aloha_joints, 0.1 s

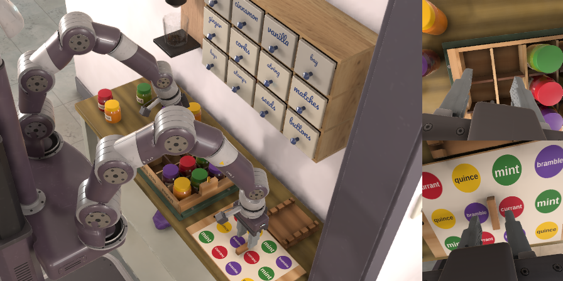R joints 31 19 25 97 1 39 -32, 391 -388 58, 1 1 -100, 0 -100 -1, 36. L joints -22 10 25 99 -2 29 5, 458 32 115, 26 -9 -96, -31 -95 1, 58. Torso joints 550. Base. Camera -298 -1073 1357, 45 56 -70, 81 -59 4
[-0.381, 0.179, 0.444, 1.735, -0.029, 0.502, 0.095, 0.61, 0.546, 0.335, 0.439, 1.690, 0.014, 0.672, -0.552, 0.38, 0.550, 0.000, 0.000, 0.000]

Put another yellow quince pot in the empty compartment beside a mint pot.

[-0.289, 0.273, 0.418, 1.632, -0.071, 0.550, 0.210, 0.61, 0.545, 0.336, 0.439, 1.690, 0.013, 0.673, -0.551, 0.38, 0.550, 0.000, 0.000, 0.000]
